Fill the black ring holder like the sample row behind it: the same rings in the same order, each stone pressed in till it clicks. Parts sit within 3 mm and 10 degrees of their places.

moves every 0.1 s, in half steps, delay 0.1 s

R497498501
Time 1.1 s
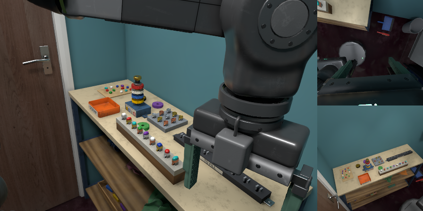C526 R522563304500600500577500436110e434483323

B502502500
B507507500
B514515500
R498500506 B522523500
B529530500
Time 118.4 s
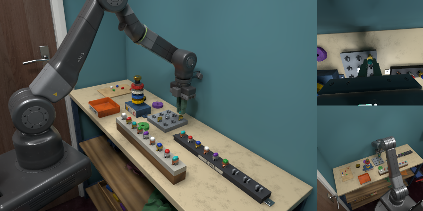C526 R525622482500600500560500420014e458505456

R498508499
R498516499
R498516499
R498508499
hold
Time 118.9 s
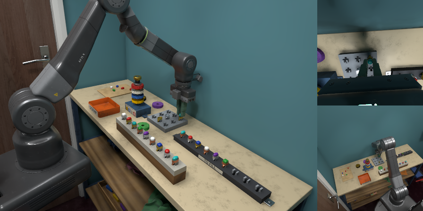C526 R525625483500600500560500420014e459507457

R498500499
hold
R498500499
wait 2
R498506499
R498510499
R498514499
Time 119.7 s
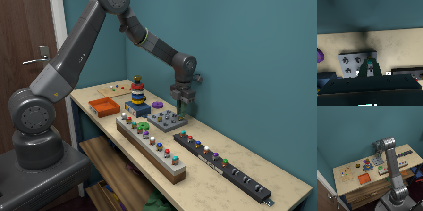C526 R525625483500600500560500420014e459507457

R498518499
hold
hold
R498512499
R498506499
R498498499
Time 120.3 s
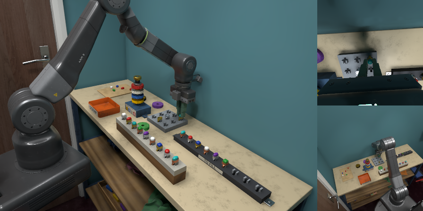C526 R525626482500600500560500420014e459507457

R498492499
R496482499
R496476499
R498474499
R500478500
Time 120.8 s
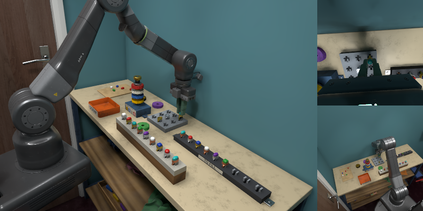C526 R525622482500600500560500420014e458505456

R498486499
hold
hold
R498498499
R498496499
R499482497
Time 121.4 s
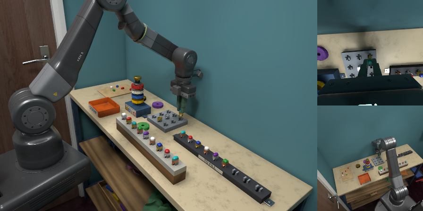C526 R525620482500600500560500420014e457505456

R500466494
R510454470
R522454440
R534466414
R540480402
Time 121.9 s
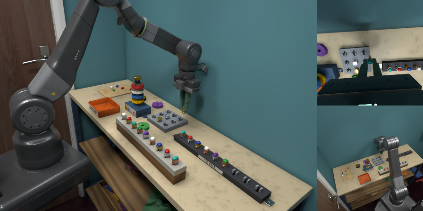C526 R530610471500600500560500420014e456501448

R543490394
R541496393498502499500
R541500393
R541500393
R543500394
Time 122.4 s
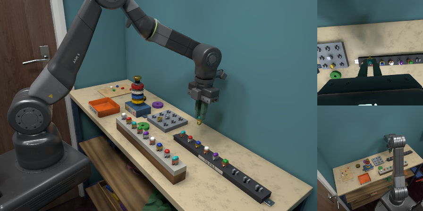C526 R542609443500600500560500420014e463502436

R540500395500502500500
R540502395
R541502393
R541506393
R540510397498502499500
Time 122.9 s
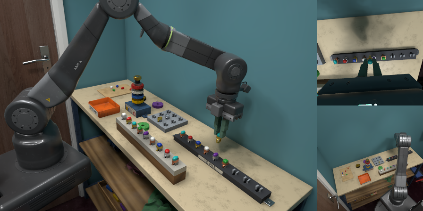C526 R554611414500600500559501419014e473508423

R536520409
R531528424
R518528451
R508524475
R501514492
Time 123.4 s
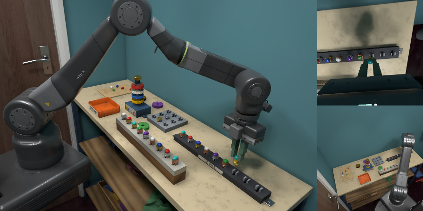C526 R561617397500600500558500419014e481516415

R499508497
hold
hold
hold
R498498499
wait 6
R498502499
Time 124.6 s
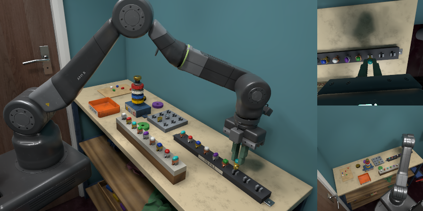C526 R561619397500600500558500419014e481516415

R496506499
R496508499
R497510501
R497514501
R498518499
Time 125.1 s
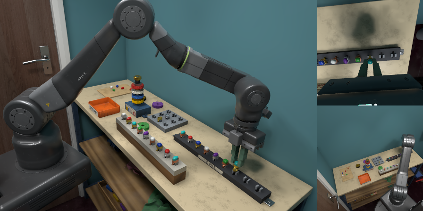C526 R561622397500600500558500419014e482518415

R498518499
R498516499
R497508501501500498500
R497502501501500498510
hold
